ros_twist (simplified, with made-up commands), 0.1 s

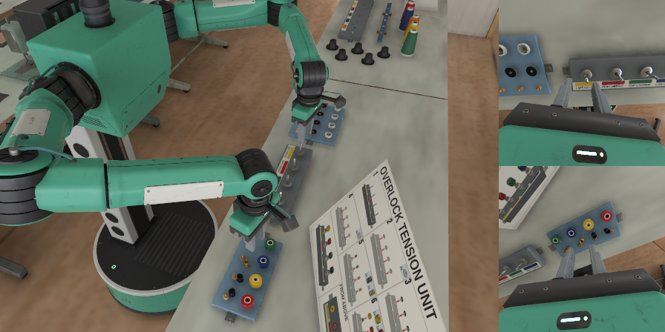R 624 -320 160, 0 -1 -100, -24 -97 1, 27. L 614 130 112, 0 -1 -100, -21 -98 1, 36. Base. Camera 799 -753 848, -28 66 -70, 93 37 -2

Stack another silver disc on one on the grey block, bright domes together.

right_twist: {linear: {x: -0.001, y: 0.004, z: 0.002}, angular: {x: 0.00, y: 0.00, z: 0.00}}
right_gripper: {position: 0.027}
left_twist: {linear: {x: 0.002, y: 0.225, z: -0.058}, angular: {x: 0.00, y: 0.00, z: 0.00}}
left_gripper: {position: 0.036}
cmd_vel: {linear: {x: 0.000, y: 0.000}, angular: {z: 0.00}}
